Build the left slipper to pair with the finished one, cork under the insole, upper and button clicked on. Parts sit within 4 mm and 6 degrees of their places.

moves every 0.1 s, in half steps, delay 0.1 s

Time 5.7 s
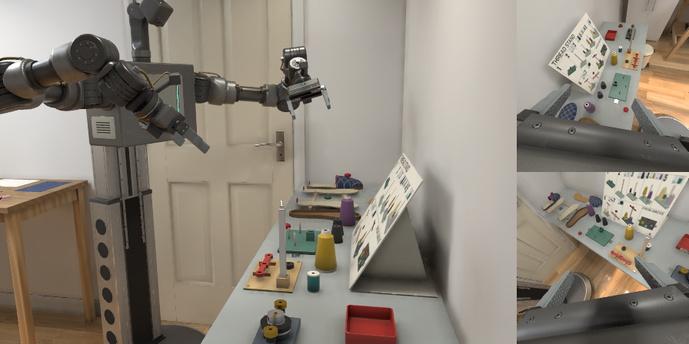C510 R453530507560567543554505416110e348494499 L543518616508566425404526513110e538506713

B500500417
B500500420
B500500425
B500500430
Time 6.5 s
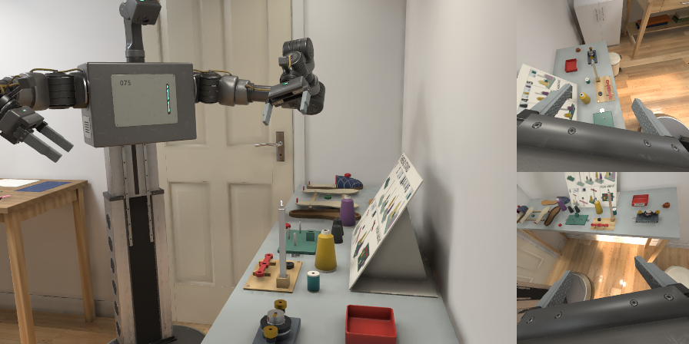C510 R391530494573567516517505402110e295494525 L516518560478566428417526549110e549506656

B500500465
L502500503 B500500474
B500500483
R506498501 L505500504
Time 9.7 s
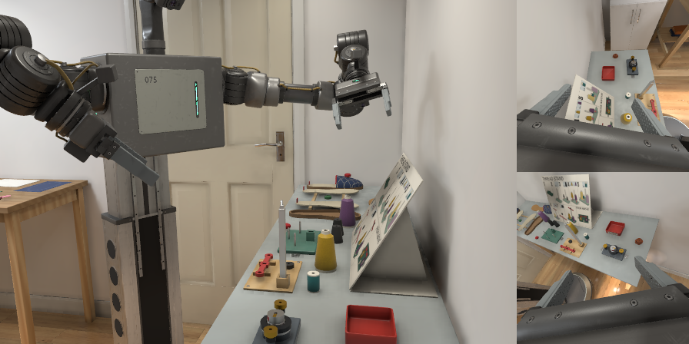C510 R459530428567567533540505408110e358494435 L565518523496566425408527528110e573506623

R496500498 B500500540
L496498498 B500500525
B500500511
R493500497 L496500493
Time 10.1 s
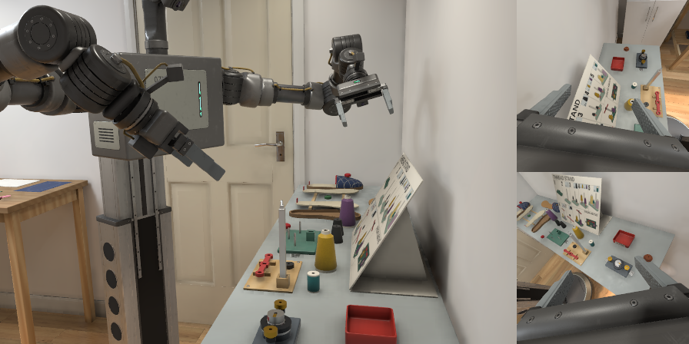C510 R479530434562567541551505414110e378494428 L572518542505566425405526516110e567506642

hold
hold
hold
hold
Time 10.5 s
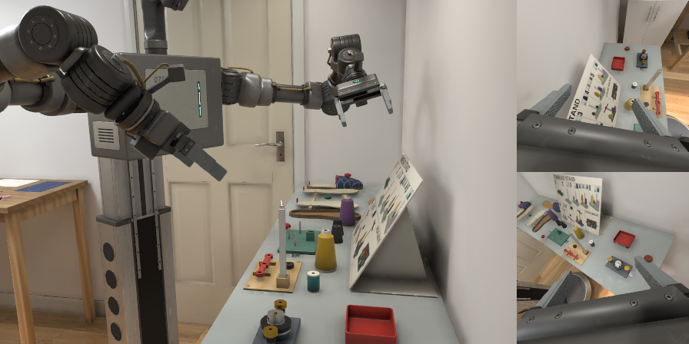C510 R478530434562567541551505414110e377494428 L571518541506566425405526516110e567507642

L506506513500494500466e496498519
L511514524498488501500e491488544
L520528544497478502500e480490575
L528538561495468503500e472494588
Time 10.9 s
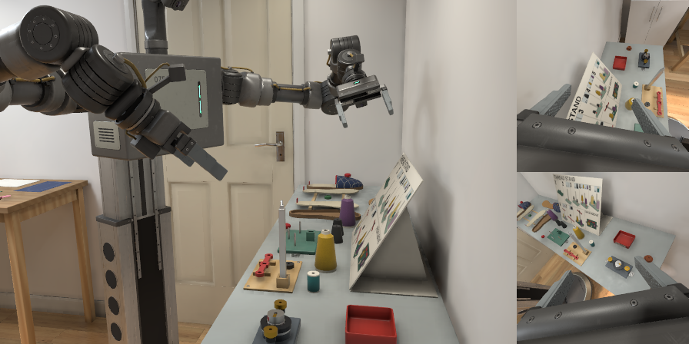C510 R478530434562567541551505414110e377494428 L573520544509565425404526511100e565505650

L533542569495460503500
L535544571495456503500
L534540566495456503500
L532540563495456503500
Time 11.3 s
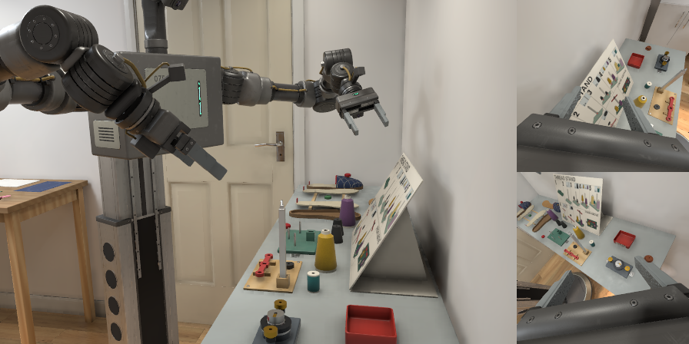C510 R478530434562567541551505414110e377494428 L580529557529563428404524483076e559506665

R499500498 L530538560495456503500
L528536561495456503500
L528534561495456503500
L527534559495456503500
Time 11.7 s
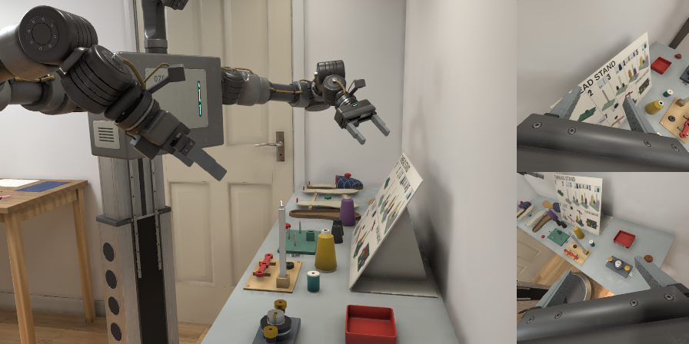C510 R478530434562567541551505414110e377494428 L586536569548562438414520454076e554505673

L527534556495456503500
L526534554495456503500
L525534556495456503500
L522532555495458503500
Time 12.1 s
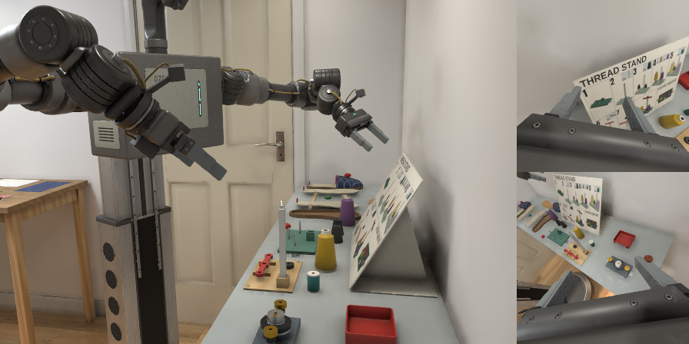C510 R478530434562567541551505414110e377494428 L590542580562561450429516432076e553506675

L522532555495456503500e514500481
L522530552495456503500e521492474
L521526546497462502500e520488472
L517522537499470503500e520472472
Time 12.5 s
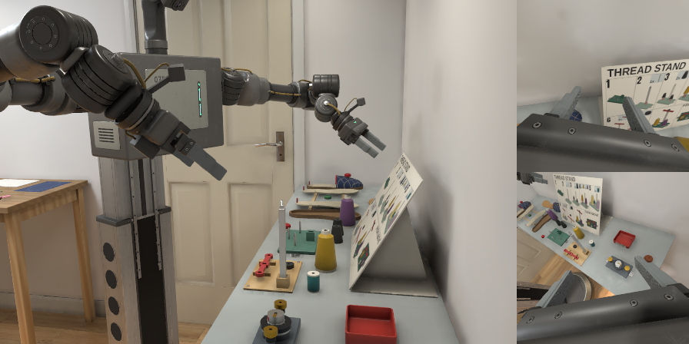C510 R478530434562567541551505414110e377494428 L595549592574561470455511411076e555505672

L512520533499474503500e521454474
L512518533497472502500e524440467
L511520536497472502500e522434464
L513520537497470502500e521436455
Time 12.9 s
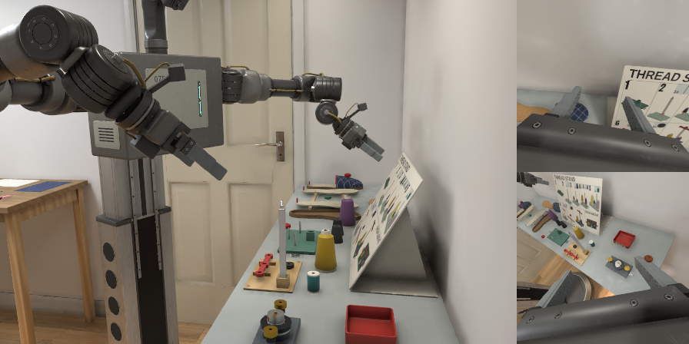C510 R478530434562567541551505414110e377494428 L598553598577561483472509404076e559495666

L515524541498468504500e523432444
L516528549498462504500e522432435
L519530557498458504500e520440429
L517532558496454505500e518458436
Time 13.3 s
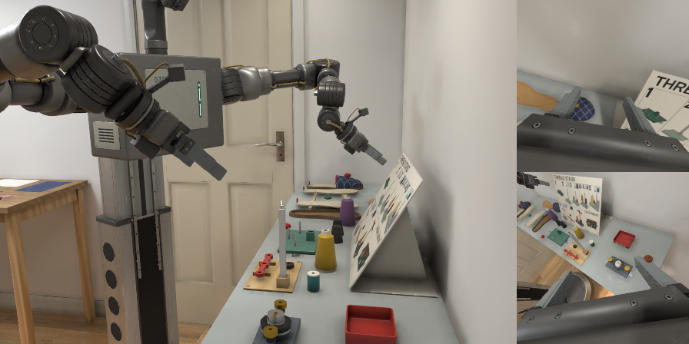C510 R478530434562567541551505414110e377494428 L600557605578562497492506401076e563485658

L517534558496454505500e514478445
L516534557495454503500e512490456
L514536558495456503500e508498466
L514536558495456503500
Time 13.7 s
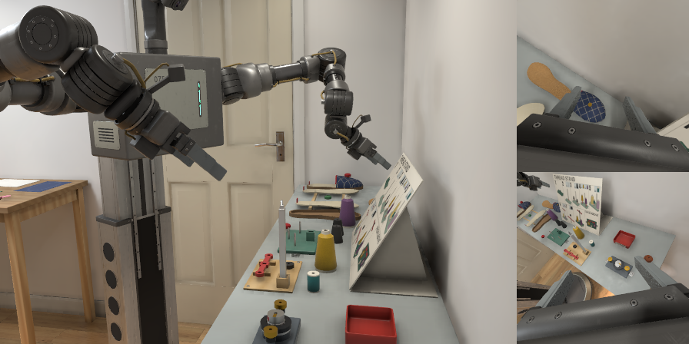C510 R478530434562567541551505414110e377494428 L604564618573565521526502404076e566479646

L515534555496456505500
L515534555496456505500
L513538556495456503500
L513540556495456503500
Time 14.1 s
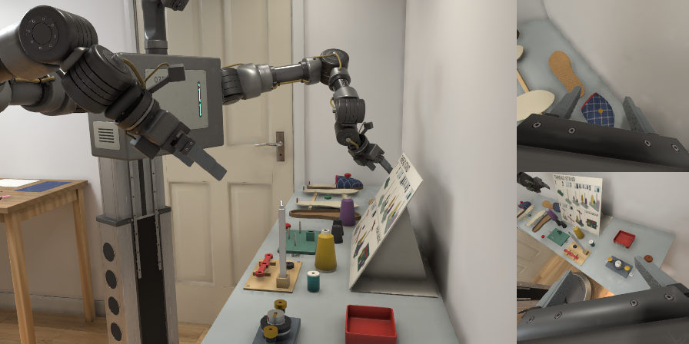C510 R478530434562567541551505414110e377494428 L607571628563567538551501414076e567482644

L513542556493456504500
L513542556493458504500
L512546559495456503500
L514548558495456503500
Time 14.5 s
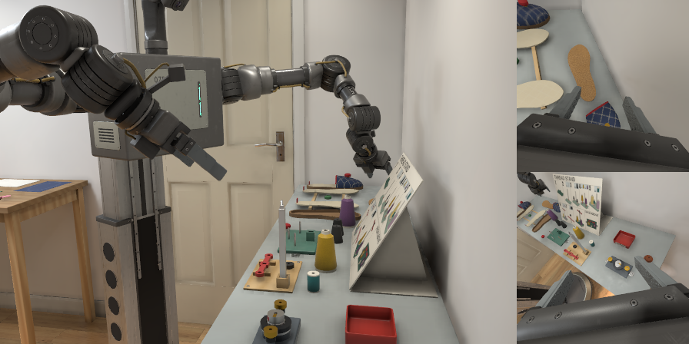C510 R478530434562567541551505414110e377494428 L610580641545571554577499436076e568489643

L515552555495458503500
L515558555495458503500
L512560547495462503500
L509558535494470502500
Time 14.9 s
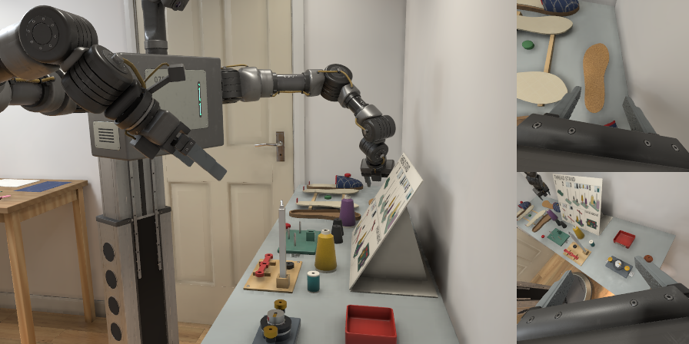C510 R478530434562567541551505414110e377494428 L613592653525574562593500463076e568498639

L504546524496478501500
L500534512498484501500
L499520503
hold
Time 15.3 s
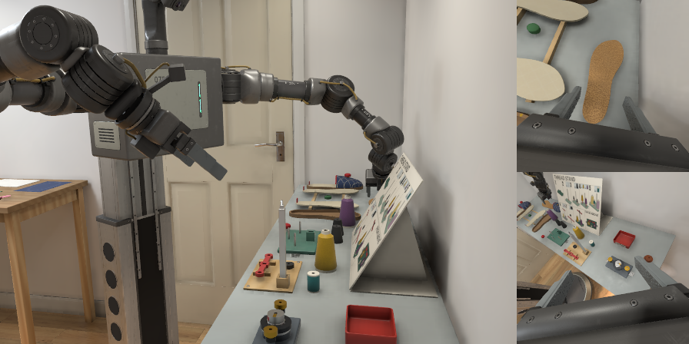C510 R478530434562567541551505414110e377494428 L614601657515576564597500477076e569505635

hold
hold
hold
hold
